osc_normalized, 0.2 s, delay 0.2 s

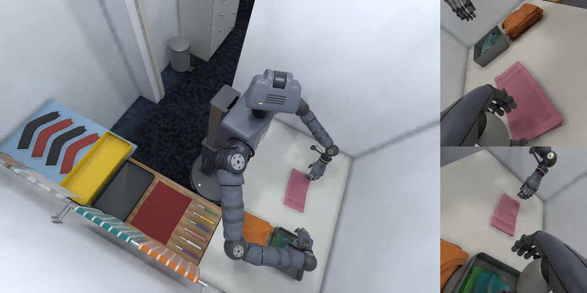R 560 -259 1006, 9 -9 -99, 2 100 -9, 70, tips 15 4 124, 21 89 125, 4 89 125, -12 90 121, -28 92 108. L 515 196 885, -1 7 -100, -19 98 7, 54, tips 15 -12 124, 21 -81 125, 4 -81 125, -12 -82 121, -28 -84 109. Base. Camera 96 -499 2085, -12 37 -92, 82 56 12

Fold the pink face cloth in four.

[0.002, -0.001, -0.114, 0.000, 0.000, 0.000, -0.46, 0.000, 0.000, 0.000, 0.000, 0.000, 0.000, 0.000, 0.000, 0.000, 0.000, 0.000, 0.000, 0.000, 0.000, 0.000, 0.001, 0.003, -0.114, 0.000, 0.000, 0.000, -0.12, 0.000, 0.000, 0.000, 0.000, 0.000, 0.000, 0.000, 0.000, 0.000, 0.000, 0.000, 0.000, 0.000, 0.000, 0.000, 0.000, 0.000, 0.000]
